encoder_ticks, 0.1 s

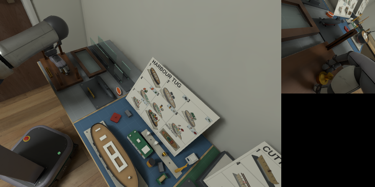R joints 100 20 48 99 97 88 2, 412 -118 838, 0 0 -100, -32 -95 0, 33, tips 13 16 105, 20 62 106, 6 62 105, -9 34 55. Torso joints 795. Base. Camera -81 -680 1565, 60 9 -80, 34 -93 15
3190,2271,2595,3175,3149,3046,2071,33,13,16,105,20,62,106,6,62,105,-9,34,55,795,0,0,2048

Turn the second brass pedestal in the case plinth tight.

3251,2270,2528,3334,2927,2971,1897,34,13,16,105,20,62,106,6,62,105,-9,34,55,795,0,0,2048
